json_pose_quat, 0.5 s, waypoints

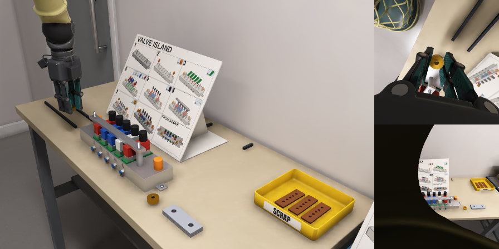R 559 -79 110, 0 0 -100, 99 12 0, 25. Camera 17 -1045 570, 66 60 -45, 67 -74 0
{"arm": {"position": [0.559, -0.079, 0.110], "rotation": [0.001, 0.662, 0.750, 0.000], "gripper": 0.025}}

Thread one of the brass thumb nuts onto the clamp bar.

{"arm": {"position": [0.572, -0.138, 0.159], "rotation": [0.001, 0.211, 0.977, -0.001], "gripper": 0.000}}
